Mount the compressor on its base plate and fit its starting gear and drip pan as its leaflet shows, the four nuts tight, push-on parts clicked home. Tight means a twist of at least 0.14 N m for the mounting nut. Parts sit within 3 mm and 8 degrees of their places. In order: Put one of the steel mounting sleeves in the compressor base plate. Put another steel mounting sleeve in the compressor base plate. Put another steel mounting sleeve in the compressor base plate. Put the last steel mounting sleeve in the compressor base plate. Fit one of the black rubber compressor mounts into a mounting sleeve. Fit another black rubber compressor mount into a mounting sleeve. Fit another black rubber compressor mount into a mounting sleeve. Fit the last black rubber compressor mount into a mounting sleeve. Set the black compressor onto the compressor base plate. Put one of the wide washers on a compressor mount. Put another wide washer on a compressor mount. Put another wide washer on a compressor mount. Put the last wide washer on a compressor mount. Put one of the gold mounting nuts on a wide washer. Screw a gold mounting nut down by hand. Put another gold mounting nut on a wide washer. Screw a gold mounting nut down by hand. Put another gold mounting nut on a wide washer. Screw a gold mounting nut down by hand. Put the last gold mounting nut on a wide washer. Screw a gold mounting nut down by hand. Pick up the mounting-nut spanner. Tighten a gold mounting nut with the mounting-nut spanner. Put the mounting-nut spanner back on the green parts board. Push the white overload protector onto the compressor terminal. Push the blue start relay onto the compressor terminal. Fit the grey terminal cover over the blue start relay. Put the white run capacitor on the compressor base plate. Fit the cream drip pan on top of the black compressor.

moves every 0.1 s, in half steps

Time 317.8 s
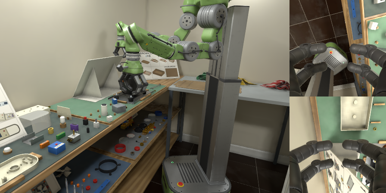C517 R451547678500600500591500458014t518485631i518515631m482515631r482485631e519504648 L488562466499600502423498564035t518526631i518475631m482474631r482525630e553516503

R503458501e498460501 L502458499e497458499
R504458500e498460501 L502458499e497460499
R504458498e498460501 L503458501e497462499
R504460498e497462499 L503462501e497462499
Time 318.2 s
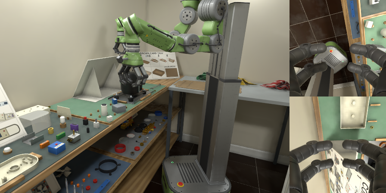C517 R451538678500600500591500458014t518485631i518515631m482515631r482485631e519496648 L488553466499600502423498564035t518526631i518475631m482474631r482525630e553508503

R502468499e498466501 L504470498e497466499
R502480499e498476501 L504480498e500474500
Le497490499
Re500498500 Le497498499
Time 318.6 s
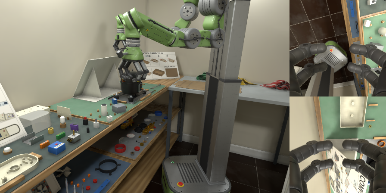C517 R451534678500600500591500458014t518485631i518515631m482515631r482485631e519491648 L488549466499600502423498564035t518526631i518475631m482474631r482525630e554503503

hold
hold
hold
B501501500
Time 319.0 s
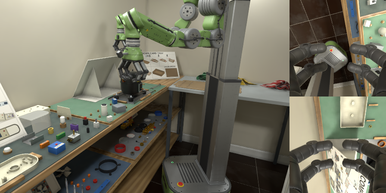C517 R451534678500600500591500458014t518485631i518515631m482515631r482485631e519491648 L488549466499600502423498564035t518526631i518475631m482474631r482525630e554503503

B503505502
B507512504
B512519507
B517526509
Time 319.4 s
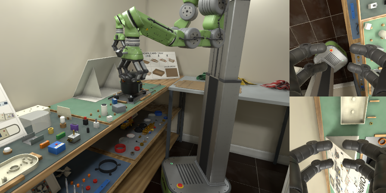C517 R448534673500600500591500459014t518485631i518515631m482515631r482485631e516491642 L487548461498600502422498563035t518526631i518475631m482474631r482525630e552503498

B521533511
B525539513
B528544515
B530549517
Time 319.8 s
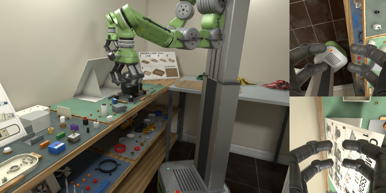C517 R437534652500600500592500462014t518485631i518515631m482515631r482485631e505491622 L483549442499600502420498561035t518526631i518475631m482474631r482525630e546503479

B533554518
B535557519
B536559520
B537561521
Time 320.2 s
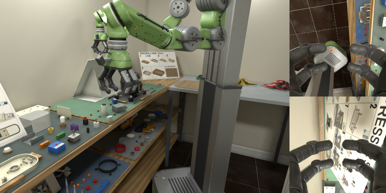C517 R419534615500600500595500467014t518485631i518515631m482515631r482485631e491491591 L478549408498600502417498556035t518526631i518475631m482474631r482525630e540503451

B539562521
B539562521
L503498501 B538561521
B536559520
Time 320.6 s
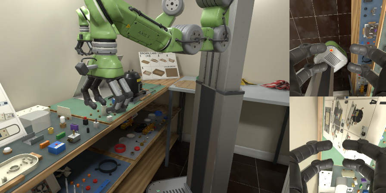C517 R403534575500600500596500473014t518485631i518515631m482515631r482485631e476491557 L475549372498600502414498550035t518526631i518475631m482474631r482525630e534503420

B534556519
B532553518
B530548517
B527544515
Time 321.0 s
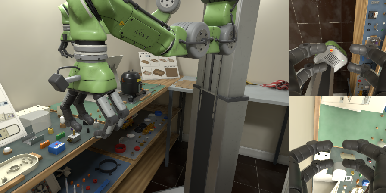C517 R393534540500600500598500479014t518485631i518515631m482515631r482485631e466491526 L475549341498600502411497545035t518526631i518475631m482474631r482525630e531503393

B524538513
B520532511
B516525509
B511518506
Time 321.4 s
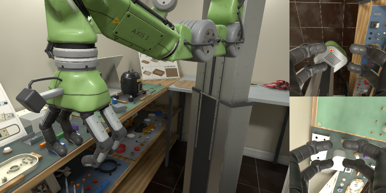C517 R386534517500600501598500482014t518485631i518515631m482515631r482485631e461491506 L476549322498600502409497542035t518526631i518475631m482474631r482525630e530503375

B507511504
hold
hold
hold
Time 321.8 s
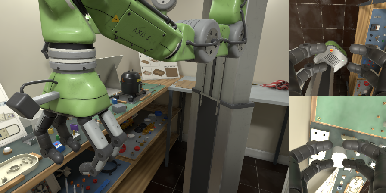C517 R385534514500600500598500483014t518485631i518515631m482515631r482485631e459491503 L476549318498600502409497542035t518526631i518475631m482474631r482525630e530503372

hold
hold
hold
hold
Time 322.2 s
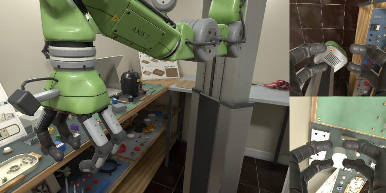C517 R385534514500600500598500483014t518485631i518515631m482515631r482485631e459491503 L476549319498600502409498542035t518526631i518475631m482474631r482525630e530503372

hold
hold
hold
hold
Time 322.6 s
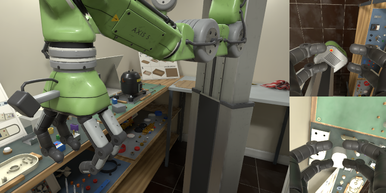C517 R385534514500600500598500483014t518485631i518515631m482515631r482485631e459491503 L476549319498600502409498542035t518526631i518475631m482474631r482525630e530503372

B503496500
B509489501
B515482501
B515483501
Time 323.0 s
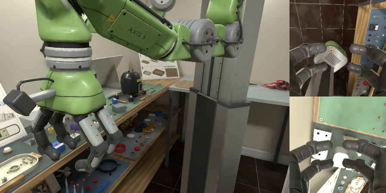C517 R382533515500600501599500483014t518485631i518515631m482515631r482485631e455491505 L473549320498600502409497542035t518526631i518475631m482474631r482525630e525503374

hold
hold
hold
hold
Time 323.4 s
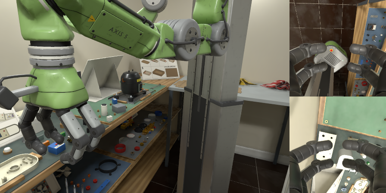C517 R377535518501600500599499483014t518485631i518515631m482515631r482485631e452491506 L468549323499600501409498542035t518526631i518475631m482474631r482525630e523503376

hold
hold
hold
hold
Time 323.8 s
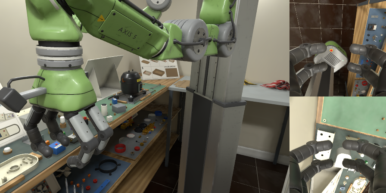C517 R378534517500600500599500483014t518485631i518515631m482515631r482485631e452491506 L470549322498600502409497542035t518526631i518475631m482474631r482525630e523503376

hold
hold
hold
R507498497 L505502498
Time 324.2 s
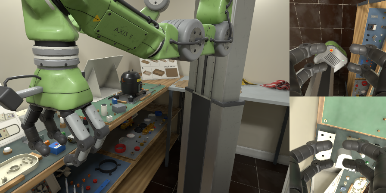C517 R378534518500600500599500483014t518485631i518515631m482515631r482485631e452491506 L469549323498600502409498542035t518526631i518475631m482474631r482525630e523503376

R504512498e496512500 L502512499e497512497
R500526500e496526500 L498526501e497526497
R498540501e497538499 L498538501e497538499
R498546501e497544499 L500546500e497544499
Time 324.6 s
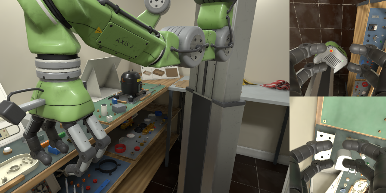C517 R378539517500600500599500483014t518485631i518515631m482515631r482485631e452496506 L469554322498600502409498542035t518526631i518475631m482474631r482525630e523507376

R503552501e499550498 L503552501e500550500
R506546499e499548498 L504548500e499548498
R506542499e497546499 L504544500e497546499
R504540500e497544499 L504542500e497544499
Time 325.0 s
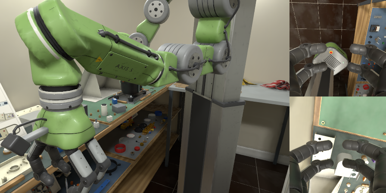C517 R378550517500600500599500483014t518485631i518515631m482515631r482485631e452506506 L469565323498600502409498542035t518526631i518475631m482474631r482525630e523518376

R502542499e496542500 L503542501e497544499
R500540500e496540500 L500540500e497542497
R500540500e496542500 L500540500e497542497
R503542501e497544499 L502542499e497544499
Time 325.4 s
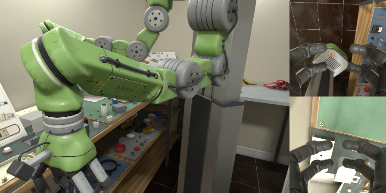C517 R378559517500600500599500483014t518485631i518515631m482515631r482485631e452515506 L469574323498600502409498542035t518526631i518475631m482474631r482525630e523527376

R504542500e497544499 L503542501e497544499
R504542500e497544499 L504544500e497544499
R503540501e497542499 L503540501e497542499
R503538501e497540499 L503538501e497540499
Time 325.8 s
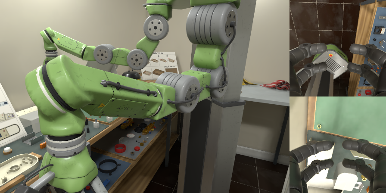C517 R378569517500600500599500483014t518485631i518515631m482515631r482485631e452525506 L469583323498600502409498542035t518526631i518475631m482474631r482525630e523536376

R502530499e497534499 L502532499e497536497
R502520499e495526498 L502522499e496528495
Re496512500
L503500501
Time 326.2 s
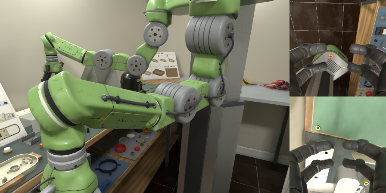C517 R378573517500600500599500483014t518485631i518515631m482515631r482485631e452530506 L469588322498600502409498542035t518526631i518475631m482474631r482525630e523542376

hold
hold
hold
R494518507500524500500t500497500i500503500m500503500r500497500
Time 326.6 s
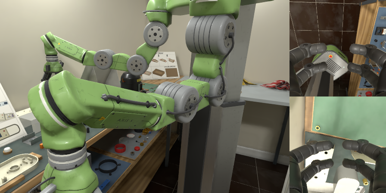C517 R378574518500600500598500481014t518485631i518515631m482515631r482485631e452530506 L469588323498600502409498542035t518526631i518475631m482474631r482525630e523542376

R486536513500550500500t500496500i500504500m500504500r500496500
R480552518500572500500
R474560520501586502500
R473566523501592502500
